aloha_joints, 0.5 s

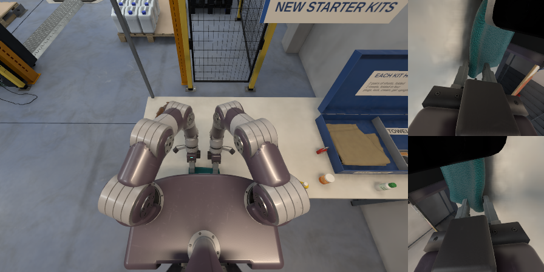R joints -20 75 33 65 17 44 -86, 274 -65 837, -59 1 -80, 80 -1 -59, 34. L joints -20 75 33 63 16 44 -86, 282 66 835, -58 1 -81, -81 1 58, 34. Torso joints 898. Base. Head 0 62. Camera 8 0 1755, 47 0 -88, 0 -100 0
[-0.342, 1.311, 0.573, 1.099, 0.274, 0.768, -1.501, 0.36, -0.342, 1.308, 0.570, 1.128, 0.301, 0.762, -1.506, 0.36, 0.898, 0.000, 0.000, 0.000, -0.001, 1.084]

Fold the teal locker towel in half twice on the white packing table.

[-0.329, 1.257, 0.567, 1.125, 0.253, 0.784, -1.491, 0.47, -0.333, 1.258, 0.561, 1.152, 0.271, 0.781, -1.482, 0.51, 0.898, 0.000, 0.000, 0.000, -0.002, 1.084]
